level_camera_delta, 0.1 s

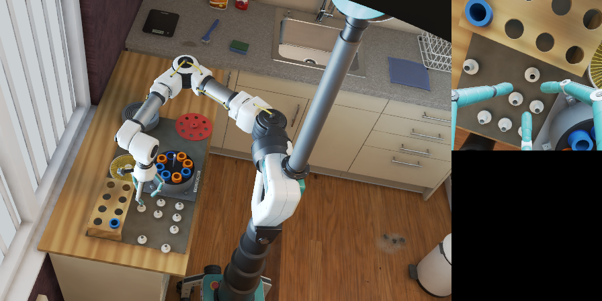R -91 1486 964, 1 100 0, 25 0 97, 46, tips 0 -30 199, 26 14 199, -25 14 199. Base. Camera 1610, 11 77 63, 99 -14 0

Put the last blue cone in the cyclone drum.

R449501446500487501499t500500500i499500500m500500500 B500500500
